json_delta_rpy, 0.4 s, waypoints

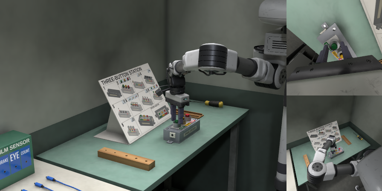R 596 103 87, 0 0 -100, 92 -40 0, 39. Camera -208 1552 675, 54 -80 -28, -83 -56 -1

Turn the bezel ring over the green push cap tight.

{"arm": {"position": {"x": -0.1, "y": 0.0, "z": -4.7}, "rotation": {"roll": 0.4, "pitch": 0.0, "yaw": 50.8}}}
